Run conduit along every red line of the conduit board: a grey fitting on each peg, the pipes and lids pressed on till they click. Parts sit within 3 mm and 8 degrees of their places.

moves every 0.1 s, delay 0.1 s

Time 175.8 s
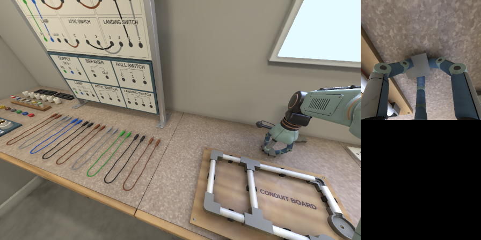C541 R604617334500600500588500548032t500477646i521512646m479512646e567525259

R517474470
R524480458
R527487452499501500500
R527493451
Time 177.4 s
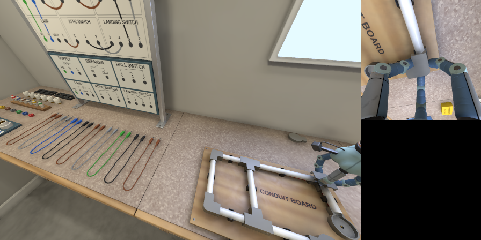C541 R626608297500600500589500546032t500477646i521512646m479512646e564517242

R500508501
R500506500
R500505500
R500503500
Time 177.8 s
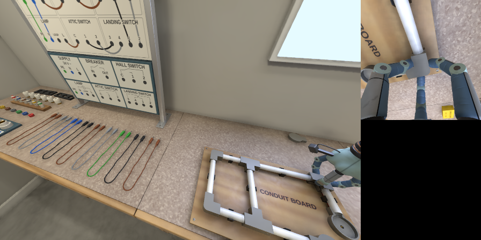C541 R626611297500600500589500546032t500477646i521512646m479512646e565517243

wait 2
R500500500t500504499i495497498m505497498
R500499500t500501500i499500500m501500500
R500497500t500498500i502501500m498501500
R500495500t500496500i504502500m496502500
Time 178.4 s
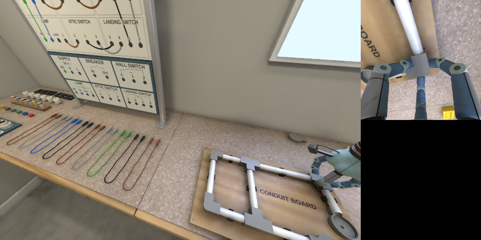C541 R626611297500600500589500546034t500476646i522513646m478513646e565517243

R500489500t500496500
R499484499t500497500
R490490495498500503500t500497500i502501500m498501500
R482499491496499506500
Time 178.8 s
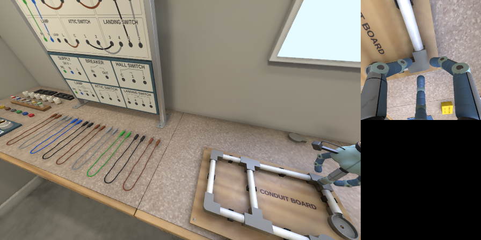C541 R624606296498600499589502546042t500471646i525514646m475514646e563516241

R486506493497499505500t500498500m498501500
R495510497
R499512500i501501501
R500513500m499501501
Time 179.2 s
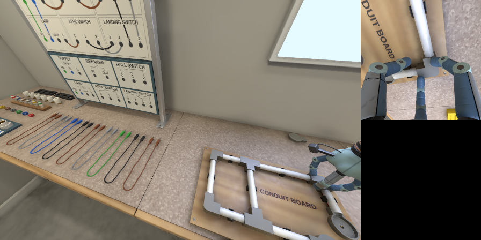C541 R621608294495600497588506546044t500470646i525514645m473514645e563516241

R500516500
R500519499
R499519499i502504503m500503503
Ri502505504m500504504
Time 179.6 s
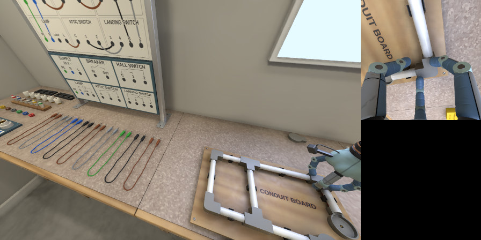C541 R621609295497600498588504546044t500470646i526513644m473513644e563516242

Ri503505505m500505505
Ri503506505
R499517499i503507505m500506505
R499512499i503507506
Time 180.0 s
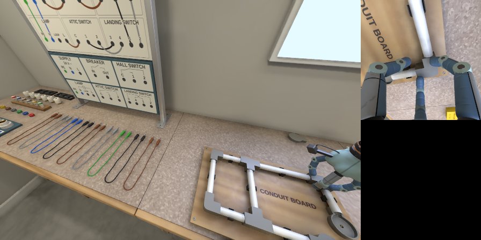C540 R621608294497600498589503546044t500470646i526513645m474514645e562516241

R499506500i504507505
R500500500i504507505m499506504
R502496502499499502500
R507496513501493501500i505505502
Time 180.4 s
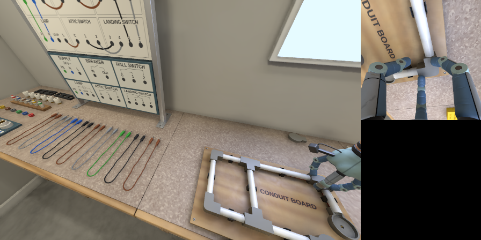C541 R621607294495600497588506547049t500470646i528519650m473519649e562516241

R512498525503485500500i502501499m500498498
R518499538504476498500i498496497m500496497
R522498548506469496500m500496497
R524498552506467495500i498496498
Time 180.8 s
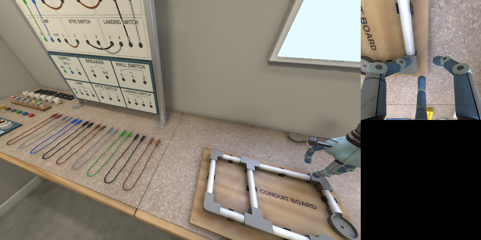C541 R628606310498600502568500574047t500469646i528517648m473516647e570520249

R525498553506466495500
R526499553506466494500
R526499553505466493500
R525498553505466492500
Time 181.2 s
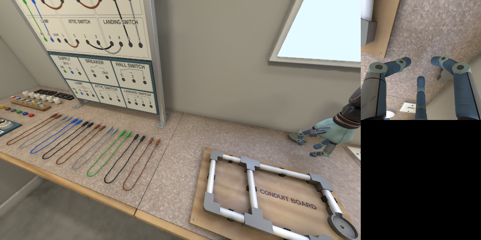C541 R639605333503600509522490597046t500469646i527515647m473516647e580531262

R524498551504468492500
R520498543503473493500
R516499532503480494500
R509499517502489496500
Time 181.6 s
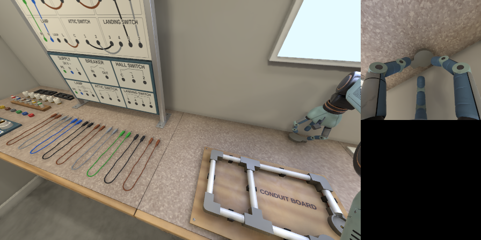C541 R647604351508598516481486597046t500469646i527515647m473516647e589544273

hold
hold
R500500500501500500500
hold
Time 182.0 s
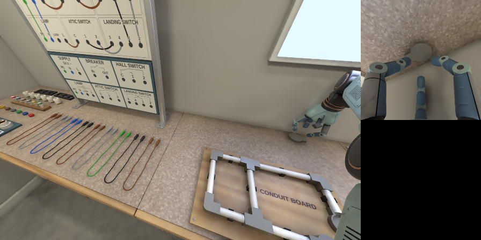C541 R648604353509598517478486596046t500469646i527515647m473516647e589545273

hold
R500503500499500500500t500504501i495497500m504497500
R500506501499500501500
R500507501498500501500t500504500i495497500m504497500
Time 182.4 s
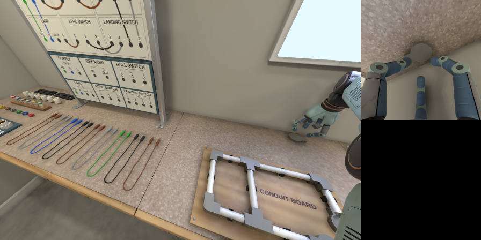C541 R648606353508598516478486596040t500472647i524514647m476514647e590546274

R500507500t500506500i495497500m504498500
R499507500499500501500t500506500i495497500m504498500
R499507500499500501500t500505500i495497500m504498500
R499507500498500501500t500506500i495497500m504498500
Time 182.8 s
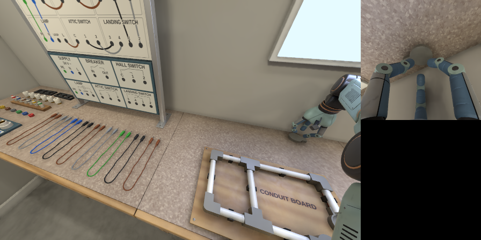C541 R648609353507599514478488597028t500479647i519511647m480512647e590547275

R499507500t500506500i495497500m504498500
R500506500498500501500t500505500i495497500m504498500
R500505500t500506500i494497500m504497500
R500505500t500506500i494497500m504497500
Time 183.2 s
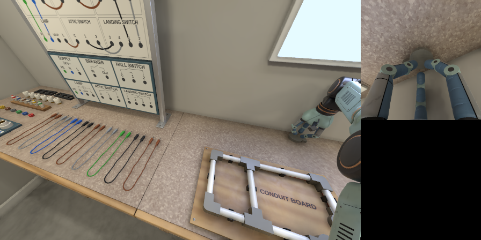C541 R648611353506599511478490597016t500485647i513507647m484509647e591549276

R500504500499500500500t500505500i494497499m505497500
R500504500498500501500t500506500i494497499m505498500
R500505501t500506500i495497500m505498500
R500504500t500506500i496497500m505497500
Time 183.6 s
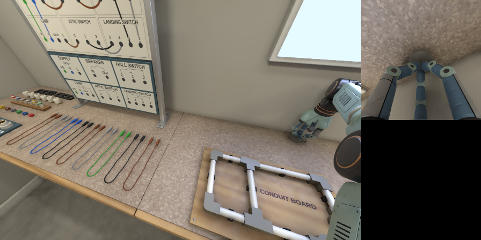C541 R648613353505599510478492597003t500492647i507504647m489506647e592551277

R500503500499500500500m505497500
R500503500498500501500t500503499m505497500
R499504500t500504498i496497498m503498499
R496505498t500507496i492494495m506496495
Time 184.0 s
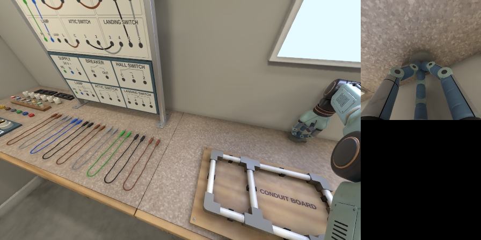C541 R647614353504600508478493597000t500494648i506505648m492505648e593553278

R491504496t500510495i488492493m510494493
R489504495t500512494i485490491m514492491
R490503495i486490491
R494499496t500511494
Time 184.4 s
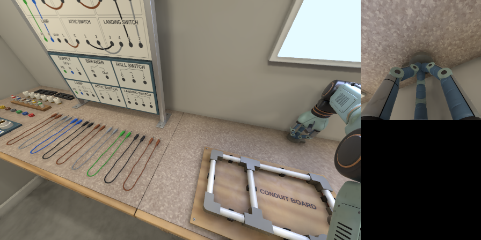C541 R644614351504600508478493597000t500495647i504505647m493504647e589547276

R498494499500501500500
R500486500502506500500
R500480501503511500500
R500481501504514500500
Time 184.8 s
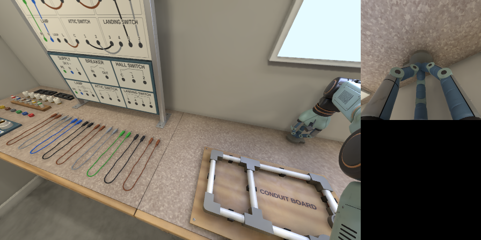C541 R643609351505599510487491599000t500495647i505505647m493504647e588545274

R500486501505515500500
R500492501504510500500
hold
R501501500t500509495i489492493m510494494
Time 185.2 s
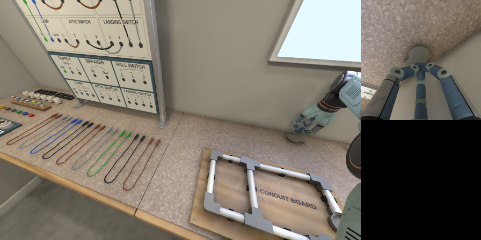C541 R643605351507599514501486599000t500495647i505505647m493504647e587543272

Rt500504498i495495497m504497498
hold
Rt500504497i495496496m504497497
R500505500499500500500t500500498i498498497m501499498
R500513501497500501500t500484500i512507500m488507500
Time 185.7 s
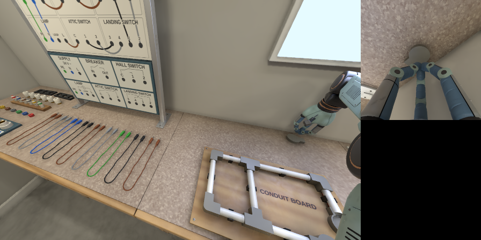C541 R643605351507599514501486599000t500494647i505505648m492504647e587543273

R501521502495501502500t500467501i528516501m474515501
R501525502493501503500t500464500i532518500m471517500
R500523502492500504500
R500517501493500503500t500490498
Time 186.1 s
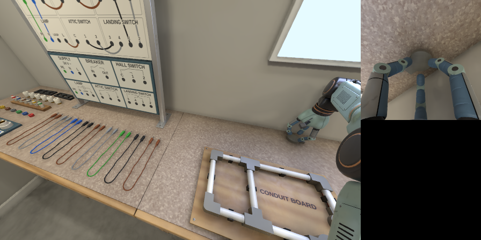C541 R643614351503600505502495600058t500461648i530519648m469518647e591552278

R501510501496500502500
Ri502500500
Ri500499500
hold
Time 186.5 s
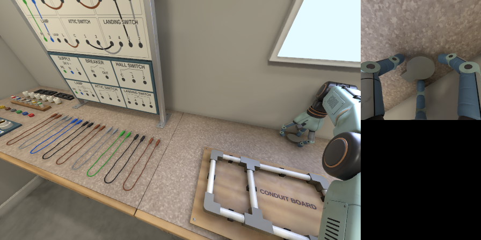C541 R644618351500600500502500600073t500456646i539522647m462522646e593556280

hold
Rt500511500i490494500m510494500
Ri489494500
Rt500511500i489494499m510494500
Rt500502500i497498499m503499500
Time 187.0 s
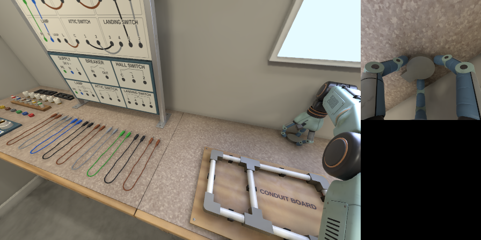C541 R644618351500600500502500600055t500465646i530518647m469517647e593556280

Rt500504499i494496498m506497498
Rt500508497i489493496m511494496
R499493497502498499500t500510497i488493496m512493496
R498481491506495496500
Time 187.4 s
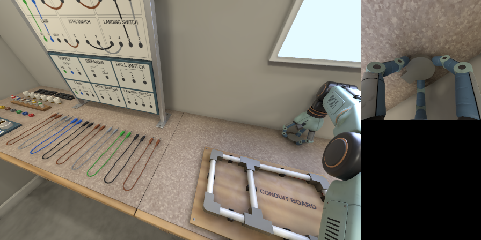C541 R643617351501600501501498600050t500467646i528516646m471516646e592554279

R495474477508486495500
R492475459505473495500
R490482445500464496500
R488491441497462498500
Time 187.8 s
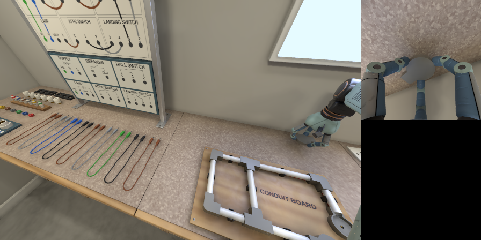C541 R641607336506599511465492593050t500467646i528516646m472516646e581532263

R486496440495462498500
R484497441494464499500
R481497442494467500500
R480498442495470500500
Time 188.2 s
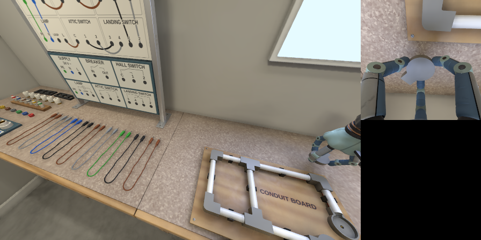C541 R634605310504600507422498562050t500467646i528516646m472516646e570520248

R478498441495471500500
R478498443495472501500
R477499443495473501500
R477499443496474501500
